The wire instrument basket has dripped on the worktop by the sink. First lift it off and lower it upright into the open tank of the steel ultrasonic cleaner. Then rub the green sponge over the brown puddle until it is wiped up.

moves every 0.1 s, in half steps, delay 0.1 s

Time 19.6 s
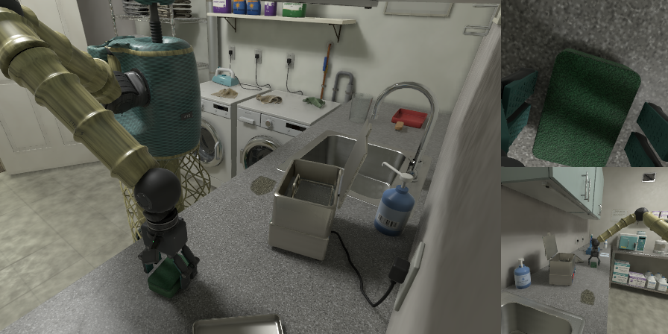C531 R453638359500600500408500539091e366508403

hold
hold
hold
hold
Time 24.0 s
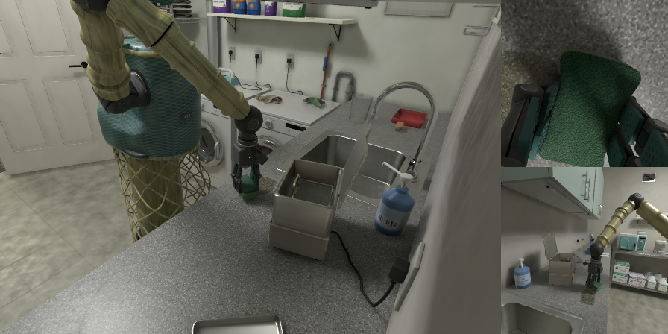C531 R495633448500600500411500454052e411494423

R516528510
R530528517
R542518525
R550508532e549514515
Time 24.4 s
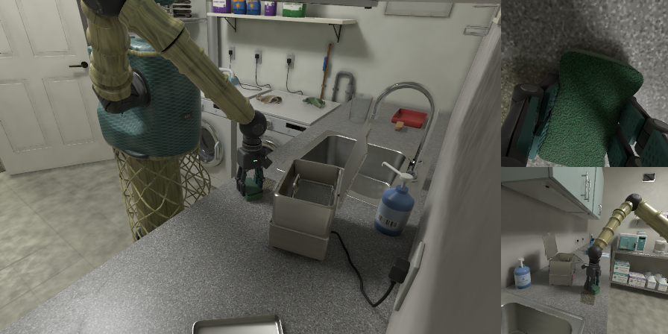C531 R500638451499600500411500454052e417496424

R556506536e550516517
R560506534e550516519
R561504536e549514521
R561504536e550516523
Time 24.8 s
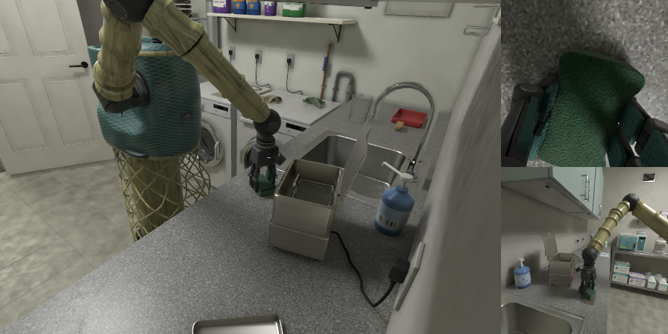C531 R511638458499600500411499454052e428499428

R559504537e548516522
R550504541e542512525
R534504546e537506527
R506504550e521494526
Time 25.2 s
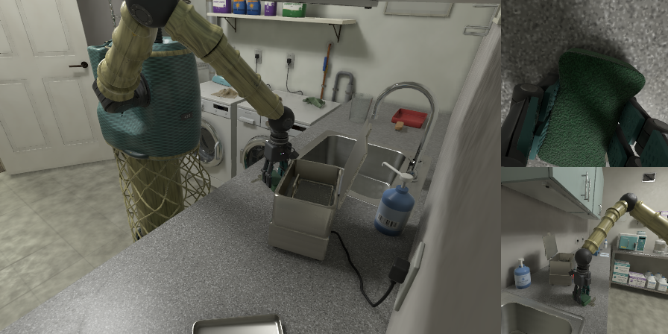C531 R522638466499600500411499454052e438502434

R477504550e506482523
R456504529e486478509
R444504502e471480494
R438504480e460484481
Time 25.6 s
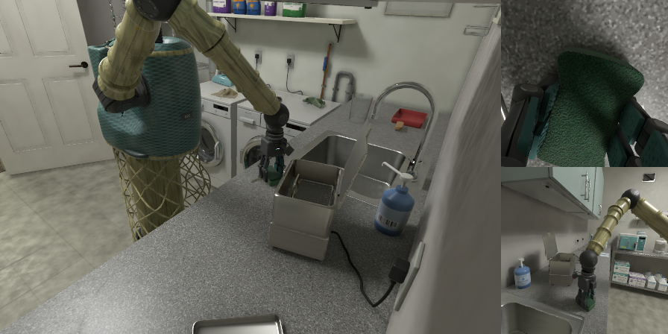C531 R517638474500600500411500454052e439498438

R437502468500500500500e453486475
R439502464
R439504464
R439502464
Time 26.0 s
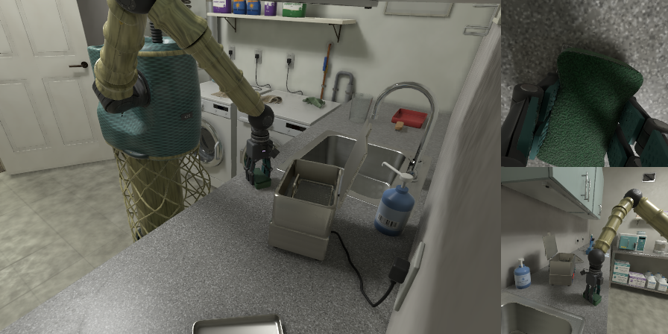C531 R505638467501600500411501454052e430495434

R439502462
R439504464
R440502466
R447502472
